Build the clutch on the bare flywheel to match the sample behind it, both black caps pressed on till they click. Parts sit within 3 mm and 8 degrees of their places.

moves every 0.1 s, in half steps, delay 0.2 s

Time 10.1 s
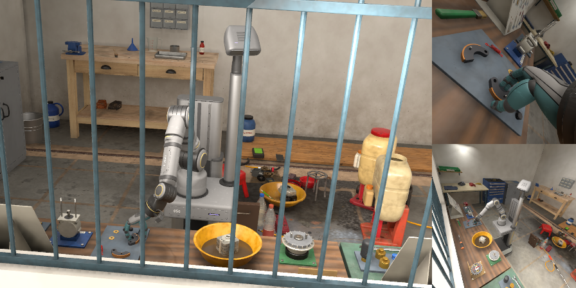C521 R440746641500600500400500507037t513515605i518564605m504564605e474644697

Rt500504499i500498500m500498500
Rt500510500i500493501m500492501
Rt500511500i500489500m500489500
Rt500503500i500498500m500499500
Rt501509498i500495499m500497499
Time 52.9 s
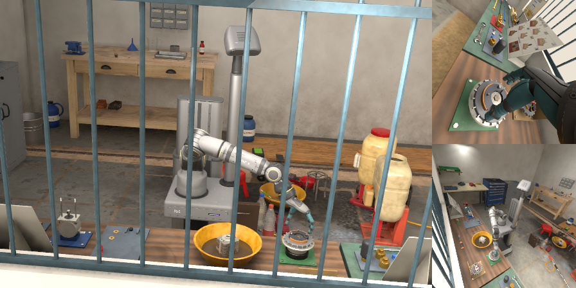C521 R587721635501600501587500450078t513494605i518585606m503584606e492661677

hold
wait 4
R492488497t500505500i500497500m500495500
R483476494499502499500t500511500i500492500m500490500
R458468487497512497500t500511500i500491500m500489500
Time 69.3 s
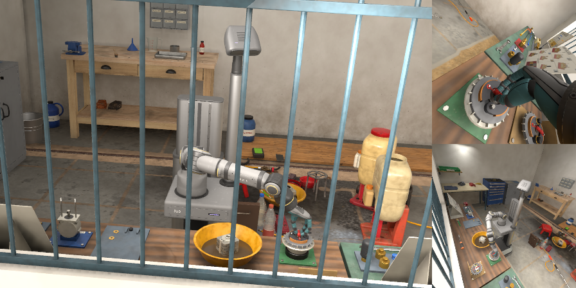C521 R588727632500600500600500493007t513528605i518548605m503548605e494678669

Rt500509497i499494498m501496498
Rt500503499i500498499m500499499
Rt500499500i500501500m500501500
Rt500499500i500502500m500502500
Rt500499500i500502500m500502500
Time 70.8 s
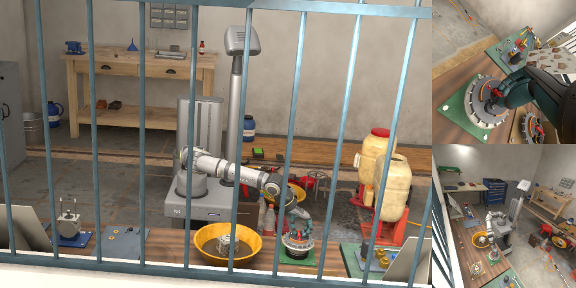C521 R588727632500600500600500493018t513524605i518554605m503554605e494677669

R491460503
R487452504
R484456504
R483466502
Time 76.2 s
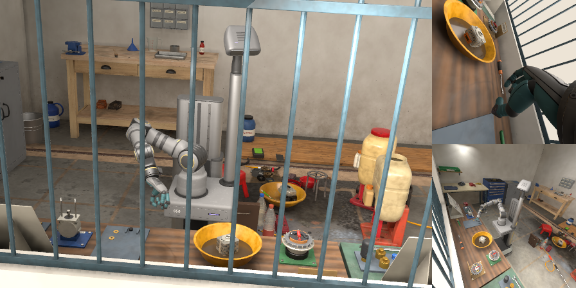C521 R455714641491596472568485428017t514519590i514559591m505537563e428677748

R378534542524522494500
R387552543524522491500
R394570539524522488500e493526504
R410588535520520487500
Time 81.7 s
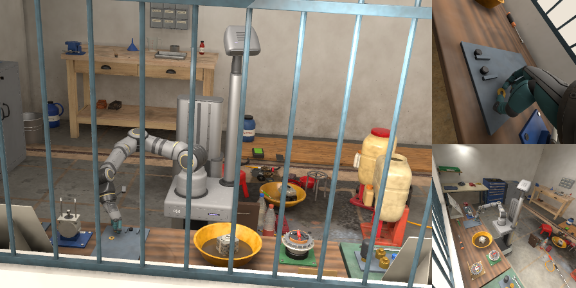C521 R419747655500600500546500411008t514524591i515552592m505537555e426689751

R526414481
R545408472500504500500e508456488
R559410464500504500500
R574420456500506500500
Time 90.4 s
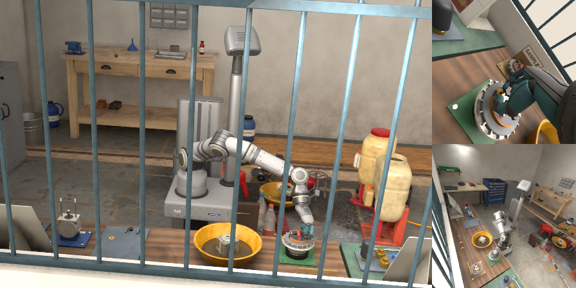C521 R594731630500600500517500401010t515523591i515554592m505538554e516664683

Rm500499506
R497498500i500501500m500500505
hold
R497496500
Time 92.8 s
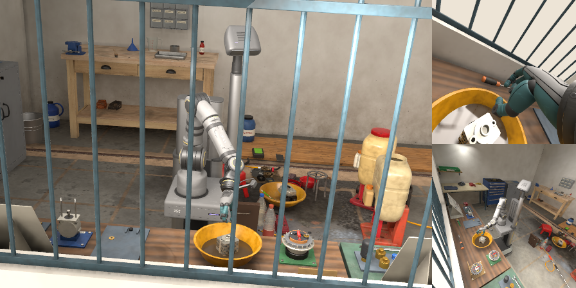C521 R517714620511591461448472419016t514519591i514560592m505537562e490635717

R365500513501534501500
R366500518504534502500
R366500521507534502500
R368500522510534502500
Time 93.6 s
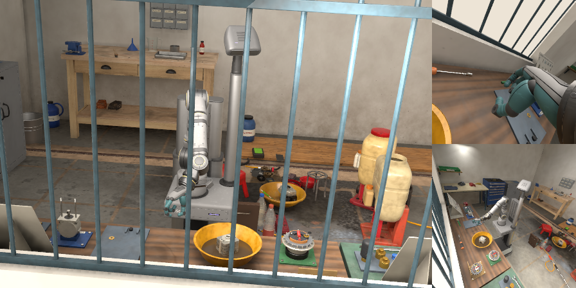C521 R470714626495594466420475445016t514519591i514560592m505537562e489634725

R369504535519532496500
R371508538520532495500
R373522539520532492500
R378536539522532491500
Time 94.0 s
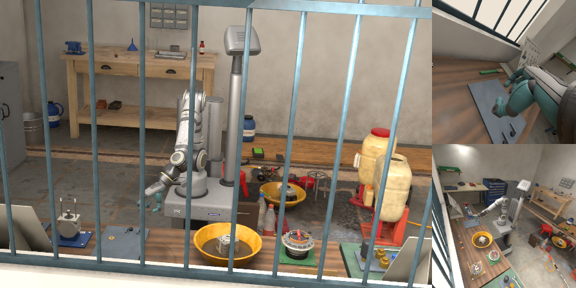C521 R446714633491597478410483459016t514519591i514560592m505537562e486634723

R384554540520530489500
R394570536522530488500
R410590532519528488500e434528438
R428600526516524488500
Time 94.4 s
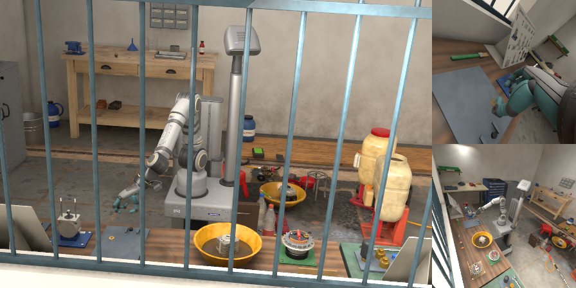C521 R426723640495600492403493475016t514519591i514560592m505537562e478636714

R454596518510516493500
R476582509504510496500
R490556504
R497532500
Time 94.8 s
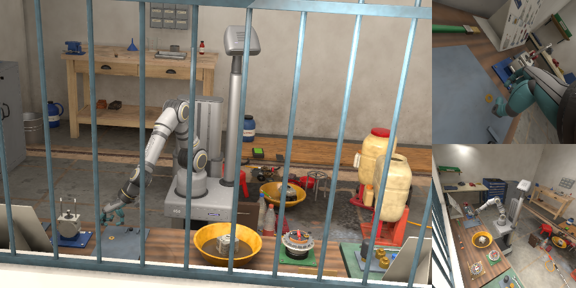C521 R417738644500600500401500486016t514519591i514560592m505537562e470641706

R500514500
hold
hold
hold
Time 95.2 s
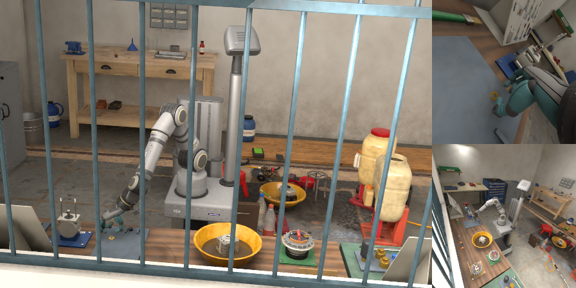C521 R416744644500600500401500487016t514519591i514560592m505537562e467644702

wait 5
R500500500
hold
hold
R500508500
R500516500
R500522500
R499524499
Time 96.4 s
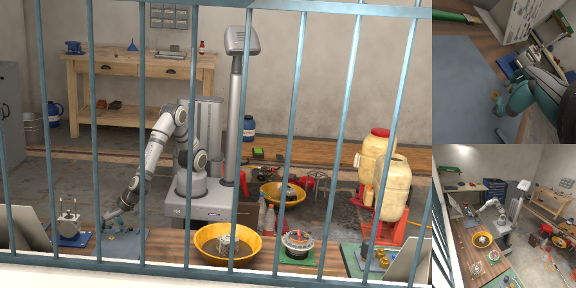C521 R416745644500600500401500487016t514519591i514560592m505537562e467644701

R499522499
R497520500
R499512501
R500506500
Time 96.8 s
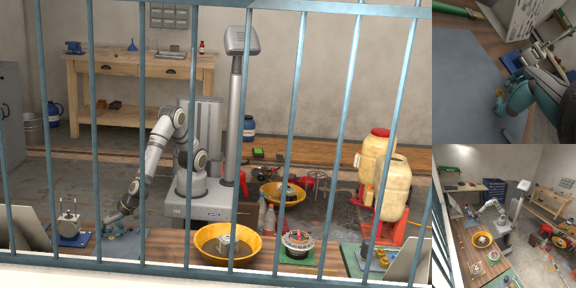C521 R416749644500600500401500487016t514519591i514560592m505537562e466646699

hold
hold
Rt501505500i500495500
hold
hold
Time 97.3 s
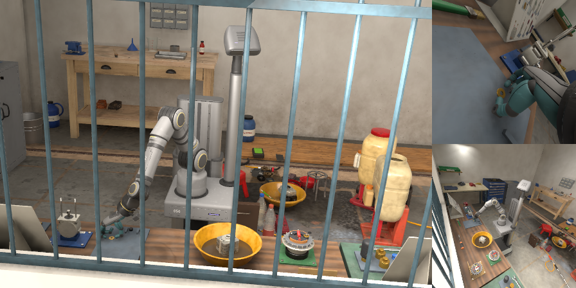C521 R416750644500600500401500487015t514520591i514559591m505537562e466646699

Ri500496501
Ri500496501
Rt500502500i500496501
Rt500503500i501495500
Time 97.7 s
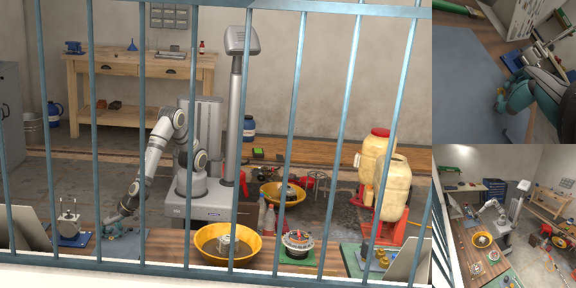C521 R416750644500600500401500487008t515524591i515553591m505537562e466646699

Rt500500499i500499499
Rt500502498i501496498m500500498
Rm500500497
Rt500504499
Rm500500497
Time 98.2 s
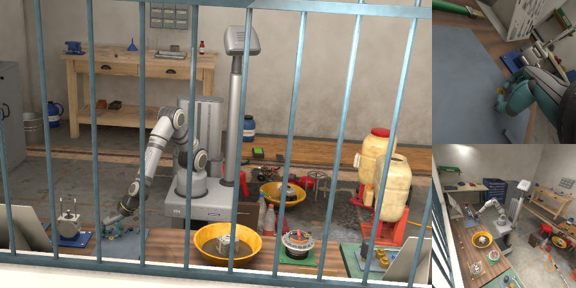C521 R416750644500600500401500487008t515524590i515552591m505537561e466646699

hold
Rm500500497
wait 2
R500494500m500500498
R500484500
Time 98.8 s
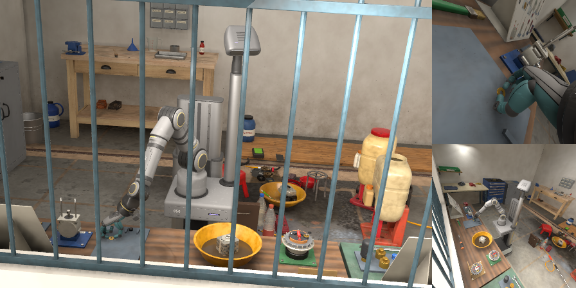C521 R416750644500600500401500487008t515524590i515552591m505537556e466646699

R501464499
R504446499499498501500
R513426493496494504500
R526414490493488507500
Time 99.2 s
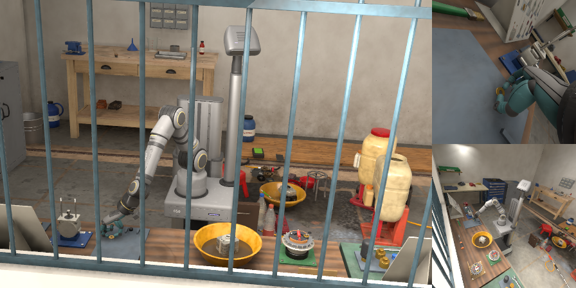C521 R416747644500600500401500487007t515525591i515552591m506537555e467645700

R543406482488482511500
R557408477485478514500
R570416470483476514500
R582428468481476512500
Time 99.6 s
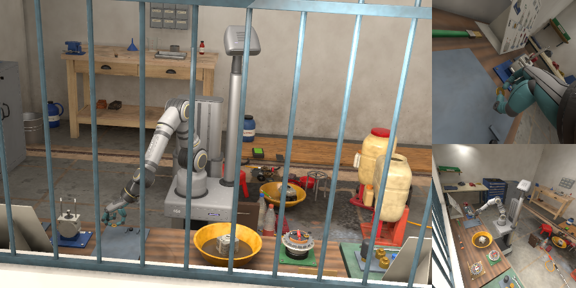C521 R421731642495600494402494480007t515525591i515552591m506537555e476638711

R590440465483476511500
R598450464481476509500
R602464463483476508500
R606476464483476505500
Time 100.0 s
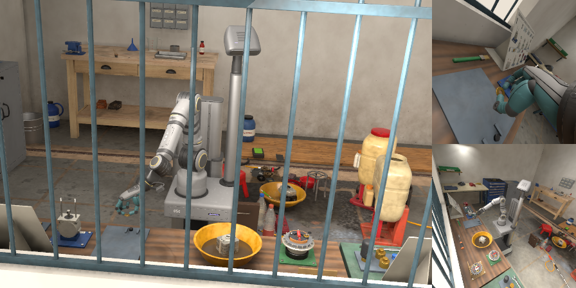C521 R434719637490598483406485468007t515525591i515552591m506537555e482635718

R607486466484474504500
R609494467484474501500
R610498469487474501500
R610500471489474500500
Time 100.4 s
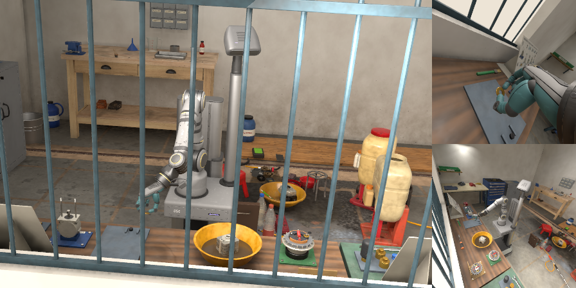C521 R455714629490595470414476455007t515525591i515552591m506537555e487634724

R611502473489474500500
R611502476490474498500
R611500479492474497500
R611500481494474497500
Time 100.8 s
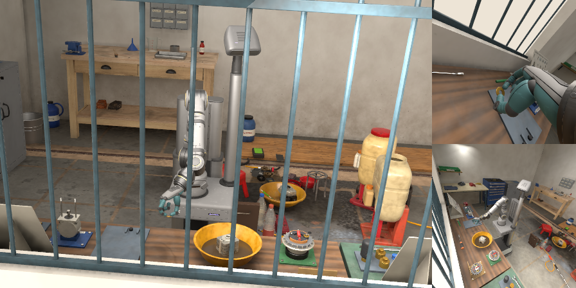C521 R475714624495592462422472444007t515525591i515552591m506537555e489634723

R614500484497472497500
R614500487500472497500
R614498487503472497500
R614500490506474497500
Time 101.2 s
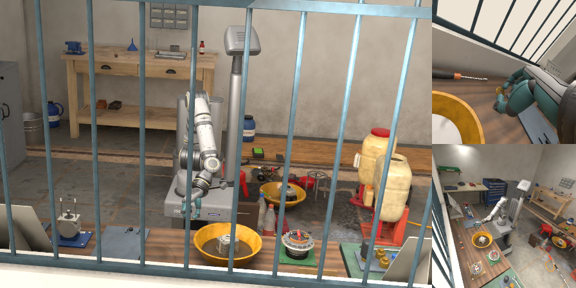C521 R495714621503591459431472433007t515525591i515552591m506537555e490635721

R613498493508474500500
R613498498510472502500
R613498501511472503500e503510462
R615500503513472502500
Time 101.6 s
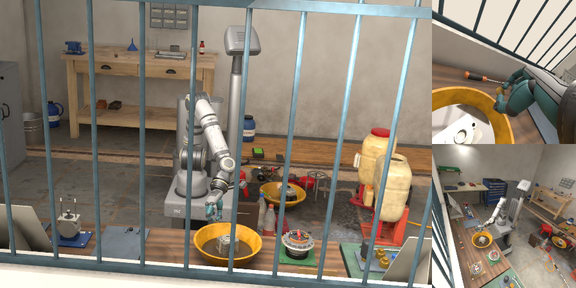C521 R516714620509593463443474422007t515525591i515552591m506537555e491636715

R613498504514474503500
R614498508517472506500
R616498513518472508500t501504498m500501499
R614498514519472509500
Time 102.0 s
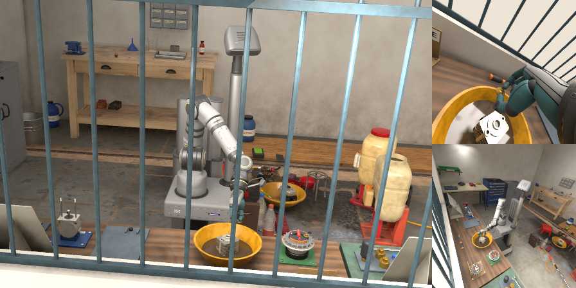C521 R534714621512595471456479413007t515525591i515552591m506537555e491637709

R614498517519472509500
R612500521519472512500
R611508525521474513500
R607518527519476515500
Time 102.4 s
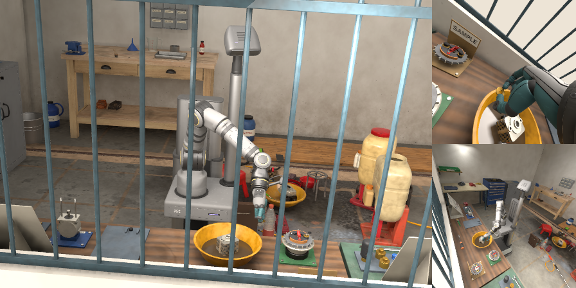C521 R557714624509599486474489404008t515525590i515552592m505538554e497644697

R595534526517480512500e554554450
R581546523511484509500
R553552516507490504500
R529550508
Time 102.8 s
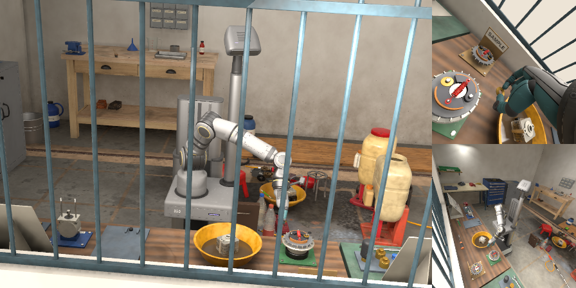C521 R575718630501600498488498401008t515525590i515552592m505538554e507653688

R511538503
R503524503
R497512500
R497504500
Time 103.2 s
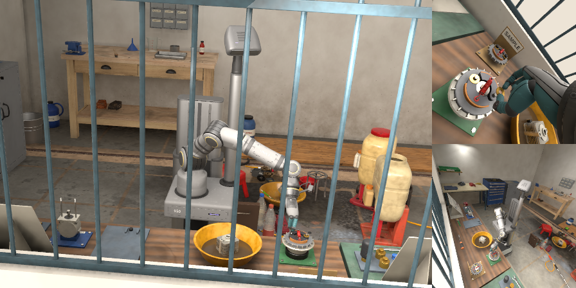C521 R581726631500600500492500400008t515525590i515552592m505538554e510657686

R499500499500498500500
hold
hold
R497498500
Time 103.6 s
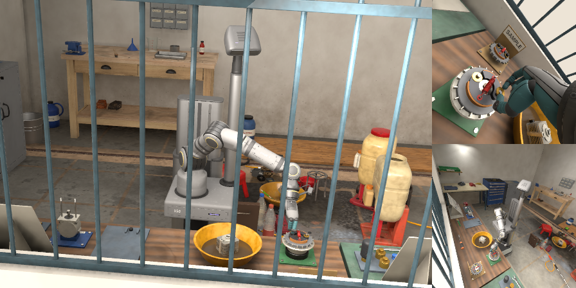C521 R581727631500600500492500400008t515525590i515552592m505538554e510657686

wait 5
R497498500
hold
hold
R497500500
R497504500
R496508498
R497508500
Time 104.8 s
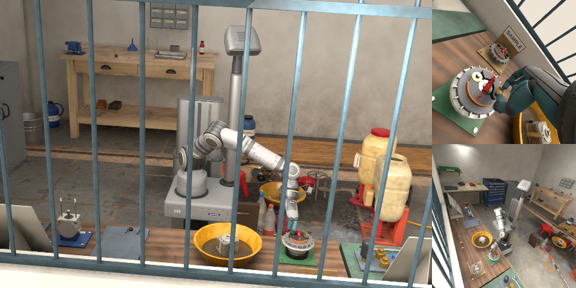C521 R581727632500600500493500400008t515525590i515552592m505538554e510657686

R497506500
hold
R497502500
hold
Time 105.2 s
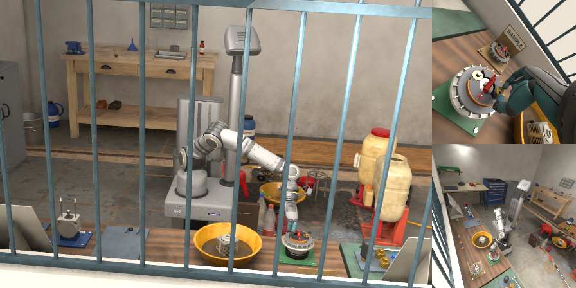C521 R581728631500600500492500400008t515525590i515552592m505538554e510657686

hold
R494500500
hold
R497500500
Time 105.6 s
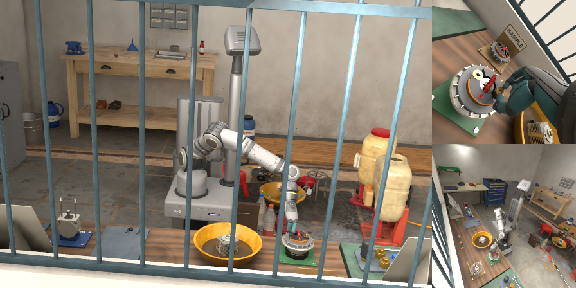C521 R580729631500600500493500400008t515525590i515552592m505538554e510657686

hold
R500504500
R500506500
R499508499
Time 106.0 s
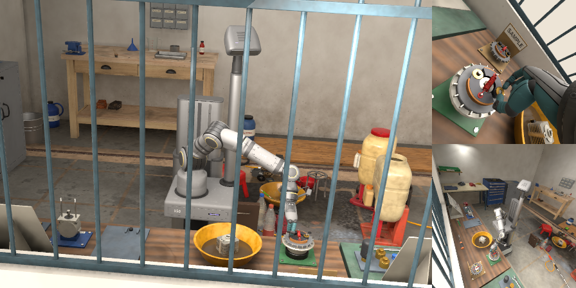C521 R580729632500600500493500400008t516525590i515552592m505538554e510657686

R497506500
hold
hold
hold
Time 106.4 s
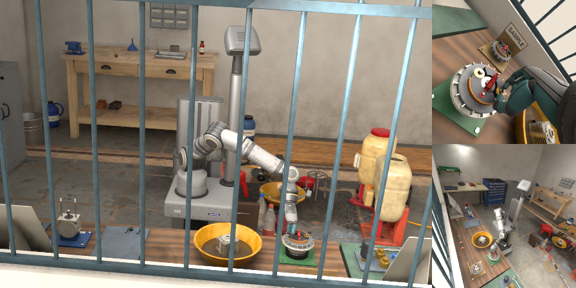C521 R580731632500600500492500400008t516525590i515552592m505538554e510657686

Rt500503499
Rt500501500i500499500
Rt500499500i500501500
Rt500498500i500502500
Rt500497500i500503500
Rt499497500i499505500m500499504
Rm500500505
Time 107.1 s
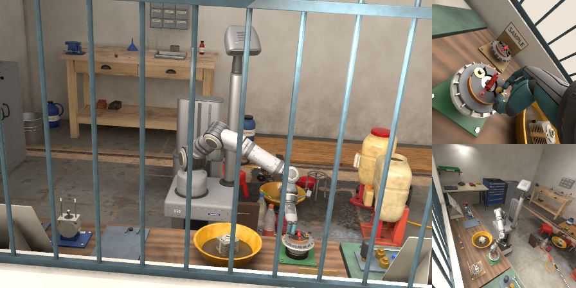C521 R580730632500600500493500400010t516523590i515553592m505538554e510657686

Rm500500505
Rm500500505
R499498499
R499496499
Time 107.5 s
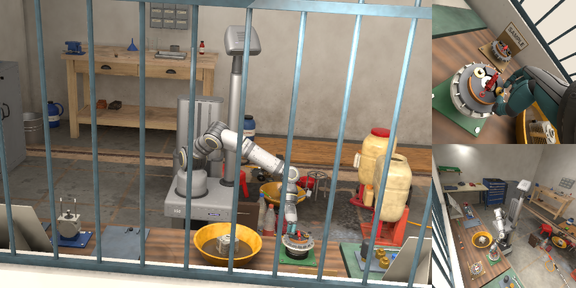C521 R580730632500600500493500400014t515521590i514558592m505537559e510657686

R499488499
R497476500m500500501
R493458496
R482440487
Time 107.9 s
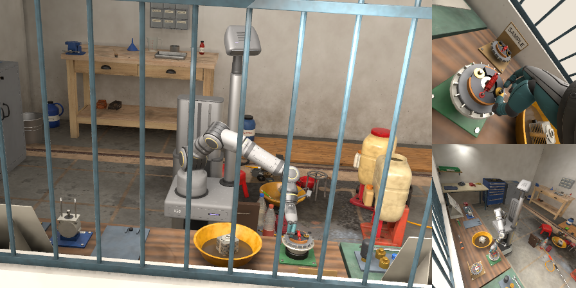C521 R580730631500600500493500400014t515521590i514558592m505537562e510657686

R459430465
R435432445e453480503
R411446430e443482498
R395464425
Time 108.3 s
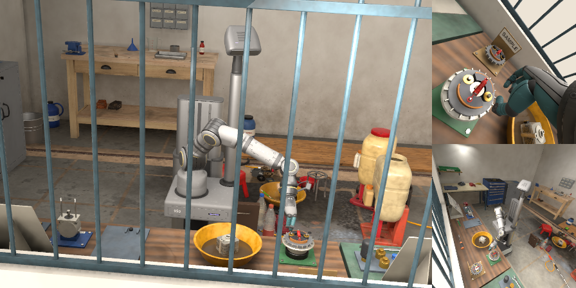C521 R578721629500600500493500400014t515521590i514558592m505537562e507654687

R385482429
R378494436
R372498447
R366500458500498500500
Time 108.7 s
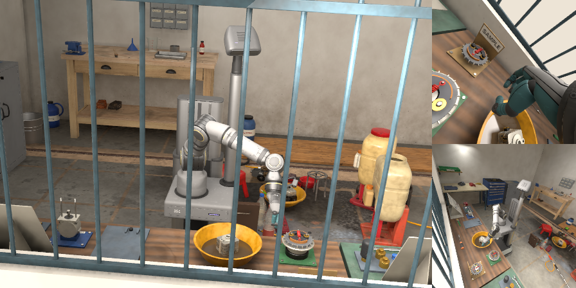C521 R558714615500600500493500400014t515521590i514558592m505537562e494650688

R362500472e434476532
R362500484e436476537
R361498498e443474547
R362498508
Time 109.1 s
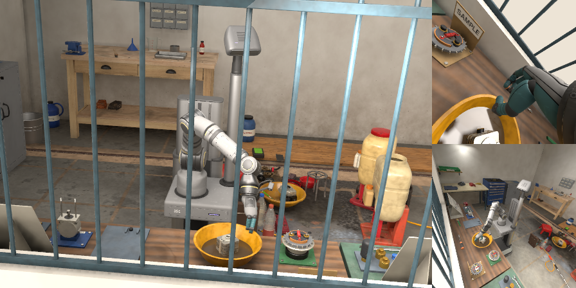C521 R535714608500600500494500400014t515521590i514558592m505537562e483646693

R362500519
R365500528
R367500539
R371500546e483478573
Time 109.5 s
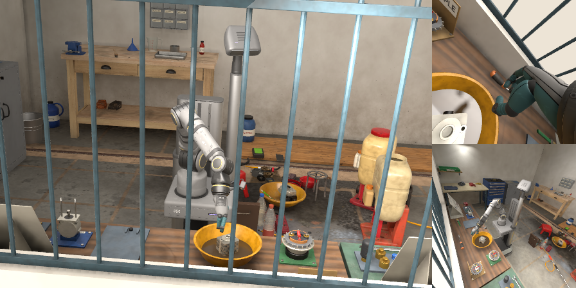C521 R511714609500600500494500400014t515521590i514558592m505537562e476641704

R378500551500498500500
R386500551
R396500550
R403500552
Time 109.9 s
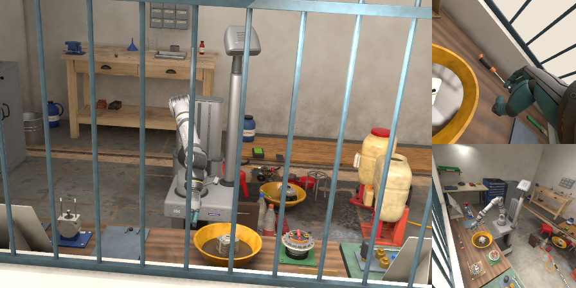C521 R489714617501600499494499400014t515521590i514558592m505537562e474637717

R400502557e460504559
R394502565e441512569
R388508574501500501500e432520577
R388514579
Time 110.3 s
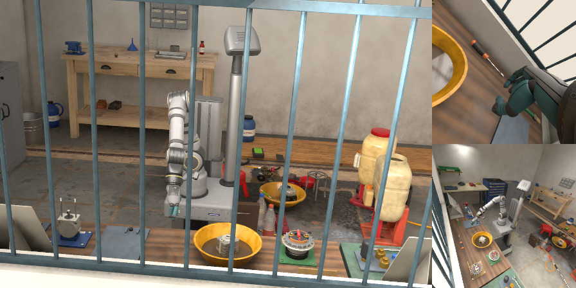C521 R472714627501600499495500400014t515521590i514558592m505537562e467637727

R392526581
R397538583
R404552581
R409564579
